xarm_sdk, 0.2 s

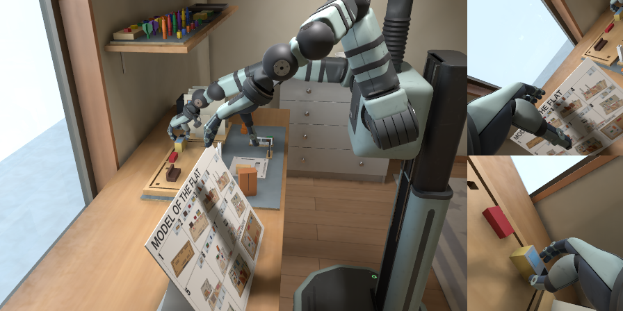R 732 -212 838, 1 -25 -97, 100 1 1, 35, tips 13 15 104, 20 63 105, 6 63 105, -8 34 54. L 434 358 1105, 0 0 -100, -100 0 0, 81, tips 13 10 103, 18 -89 104, 3 -89 105, -11 -90 102. Base. Camera 312 1104 1458, 14 -88 -46, -99 -15 -1
right.set_servo_cartesian([732.0, -212.5, 837.7, 179.5, 14.7, 90.7])
right.set_gripper_position(373)
right.move_thumb(12.9, 15.3, 104.3)
right.move_index(19.8, 63.4, 105.3)
right.move_middle(5.5, 63.3, 105.3)
right.move_ring(-8.3, 33.9, 54.3)
left.set_servo_cartesian([433.7, 357.5, 1104.7, 179.9, 0.0, -90.0])
left.set_gripper_position(850)
left.move_thumb(12.6, 10.3, 103.3)
left.move_index(17.7, -89.0, 104.3)
left.move_middle(3.3, -89.5, 105.3)
left.move_ring(-10.5, -90.1, 102.1)
base.move(0.0, 0.0, 0.0)

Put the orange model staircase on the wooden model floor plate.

right.set_servo_cartesian([723.5, -219.9, 850.7, 179.9, 14.4, 94.8])
right.set_gripper_position(435)
right.move_thumb(12.9, 12.4, 104.3)
right.move_index(19.8, 66.4, 105.3)
right.move_middle(5.5, 66.3, 105.3)
right.move_ring(-8.4, 33.8, 55.1)
left.set_servo_cartesian([433.6, 357.8, 1104.7, 179.9, 0.1, -90.0])
base.move(0.0, 0.1, 0.0)
